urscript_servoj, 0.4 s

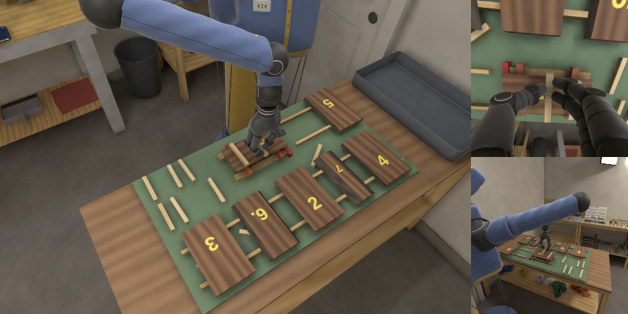R joints 113 32 -117 125 -69 8 -116, 615 -122 113, 0 -1 -100, 43 -90 1, 8, tips 0 -16 176, 15 14 178, -15 14 178. Torso joints 706. Base. Camera 1326 -326 1032, -59 9 -80, 14 99 1
servoj([1.9680, 0.5660, -2.0344, 2.1734, -1.2000, 0.1318, -2.0303])
rq_move(242)
set_thumb([0.000, -0.016, 0.176])
set_index([0.015, 0.014, 0.178])
set_middle([-0.015, 0.014, 0.178])
set_torso([0.706])
set_base([0.000, 0.000, 0.0000])

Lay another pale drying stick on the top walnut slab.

servoj([1.9269, 0.4668, -1.9979, 2.2376, -1.1857, 0.0864, -1.8592])
rq_move(255)
set_thumb([0.000, 0.008, 0.163])
set_index([0.015, -0.005, 0.170])
set_middle([-0.015, -0.005, 0.169])
set_base([0.000, 0.000, -0.0006])
